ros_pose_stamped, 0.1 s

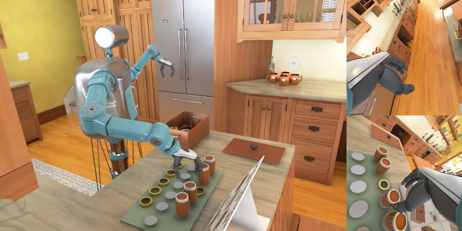R 426 -594 155, 0 1 -100, 96 26 0, 61, tips 15 9 125, 23 84 126, 6 85 126. L 326 474 322, 0 0 -100, -99 -15 0, 44, tips 15 -18 124, 24 -76 125, 6 -76 126. Base. Camera 408 -1462 735, -3 93 -36, 100 1 -5
right_pose: {position: {x: 0.4261, y: -0.5942, z: 0.1548}, orientation: {x: -0.607, y: -0.795, z: -0.003, w: 0.002}}
right_gripper: {position: 0.0606}
right_thumb: {thumb_x: 0.0148, thumb_y: 0.0091, thumb_z: 0.1247}
right_index: {index_x: 0.0235, index_y: 0.0843, index_z: 0.1257}
right_middle: {middle_x: 0.0063, middle_y: 0.0852, middle_z: 0.1259}
left_pose: {position: {x: 0.3260, y: 0.4741, z: 0.3225}, orientation: {x: 0.757, y: -0.653, z: 0.000, w: 0.000}}
left_gripper: {position: 0.0436}
left_thumb: {thumb_x: 0.0152, thumb_y: -0.0176, thumb_z: 0.1242}
left_index: {index_x: 0.0243, index_y: -0.0763, index_z: 0.1255}
left_middle: {middle_x: 0.0060, middle_y: -0.0761, middle_z: 0.1255}
base: {forward: 0.0000, left: 0.0000, turn_left: 0.000}

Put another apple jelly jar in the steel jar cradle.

right_pose: {position: {x: 0.4091, y: -0.6407, z: 0.1518}, orientation: {x: -0.627, y: -0.779, z: 0.000, w: -0.001}}
right_gripper: {position: 0.0610}
right_thumb: {thumb_x: 0.0148, thumb_y: 0.0088, thumb_z: 0.1247}
right_index: {index_x: 0.0235, index_y: 0.0845, index_z: 0.1257}
right_middle: {middle_x: 0.0063, middle_y: 0.0854, middle_z: 0.1259}
left_pose: {position: {x: 0.3260, y: 0.4740, z: 0.3225}, orientation: {x: 0.756, y: -0.654, z: 0.000, w: 0.000}}
left_gripper: {position: 0.0438}
left_thumb: {thumb_x: 0.0153, thumb_y: -0.0173, thumb_z: 0.1242}
left_index: {index_x: 0.0242, index_y: -0.0764, index_z: 0.1254}
base: {forward: -0.0001, left: 0.0001, turn_left: 0.000}
